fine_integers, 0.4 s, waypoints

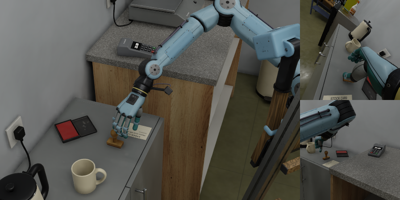R 456 550 107, -10 18 -98, -49 85 21, 49, tips 15 15 124, 21 79 126, 4 79 125, -12 80 122, -28 82 109. Camera -557 972 1103, 71 -35 -61, -44 -90 1
45594,54957,10743,7928,-29710,-3086,4930,1499,1465,12431,2097,7871,12553,407,7918,12535,-1240,8021,12170,-2759,8221,10942

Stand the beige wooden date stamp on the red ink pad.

50639,56901,11197,5552,-30371,-3148,4936,1508,1472,12441,2094,7889,12554,408,7936,12539,-1245,8048,12166,-2754,8206,10943
